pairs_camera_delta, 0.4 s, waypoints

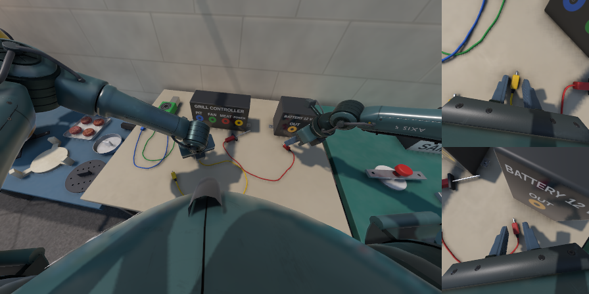R 277 -25 578, -24 28 93, 84 -42 34, 30. L -94 22 582, -15 26 96, 93 -29 22, 30. Base. Head -4 52. Camera 488, 0 -62 -79

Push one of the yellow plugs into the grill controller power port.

R: position x=+0 y=+0 z=+0 | L: position x=+0 y=+0 z=-1 rotation rx=+0.0 ry=+0.1 rz=+0.1 grip=-30 | base forward=+0 left=+0 turn_left=+0.0
